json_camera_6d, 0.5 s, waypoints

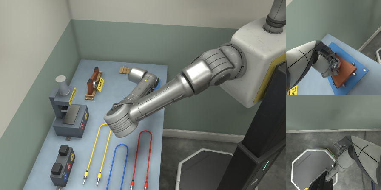R 721 150 1623, -57 80 20, 41 7 91, 104, tips 9 -10 133, 25 112 135, 6 113 135, -11 113 131. L 27 -18 1457, -1 70 71, -37 66 -65, 36, tips 14 -24 134, 25 -76 135, 6 -77 135, -11 -72 131. Base. Camera 1904, 0 -69 -72
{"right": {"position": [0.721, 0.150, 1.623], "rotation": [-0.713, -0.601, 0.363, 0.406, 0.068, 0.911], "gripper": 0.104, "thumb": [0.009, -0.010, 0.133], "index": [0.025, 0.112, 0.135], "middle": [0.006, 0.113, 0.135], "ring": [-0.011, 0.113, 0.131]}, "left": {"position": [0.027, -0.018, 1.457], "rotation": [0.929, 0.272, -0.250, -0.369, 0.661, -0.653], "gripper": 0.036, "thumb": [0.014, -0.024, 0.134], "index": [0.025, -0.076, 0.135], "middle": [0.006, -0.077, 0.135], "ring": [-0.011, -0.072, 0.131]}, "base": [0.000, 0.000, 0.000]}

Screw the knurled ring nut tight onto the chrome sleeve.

{"right": {"position": [0.722, 0.149, 1.623], "rotation": [-0.712, -0.601, 0.362, 0.406, 0.068, 0.911], "gripper": 0.104, "thumb": [0.009, -0.010, 0.133], "index": [0.025, 0.112, 0.135], "middle": [0.007, 0.113, 0.135], "ring": [-0.011, 0.113, 0.131]}, "left": {"position": [0.024, -0.017, 1.458], "rotation": [0.119, 0.715, -0.689, -0.993, 0.082, -0.086], "gripper": 0.021, "thumb": [0.014, -0.037, 0.131], "index": [0.024, -0.067, 0.133], "middle": [0.006, -0.072, 0.134], "ring": [-0.011, -0.072, 0.131]}, "base": [0.000, 0.000, 0.000]}
